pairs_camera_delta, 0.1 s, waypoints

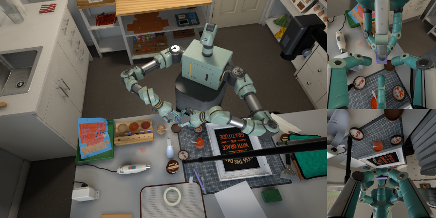R 82 60 1182, 68 55 49, 61 -79 4, 2, tips 0 -8 145, 6 3 146, -11 6 146. L 112 71 1178, -68 17 71, -6 -98 17, 48, tips 0 32 133, 27 -16 133, -28 -16 133. Base. Camera 1280, -7 -53 -84

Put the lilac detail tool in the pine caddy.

R: position x=-57 y=-3 z=+6 rotation rx=-9.6 ry=-16.7 rz=-5.8 grip=-2 thumb thumb_x=+0 thumb_y=+8 thumb_z=-4 index index_x=-13 index_y=-6 index_z=-8 middle middle_x=+14 middle_y=-8 middle_z=-8 | L: position x=+68 y=+50 z=-14 rotation rx=+1.1 ry=+5.6 rz=-9.8 grip=-17 thumb thumb_x=+0 thumb_y=-9 thumb_z=-1 index index_x=-8 index_y=+4 index_z=-1 middle middle_x=+7 middle_y=+3 middle_z=+0 | base forward=+0 left=+0 turn_left=+0.0
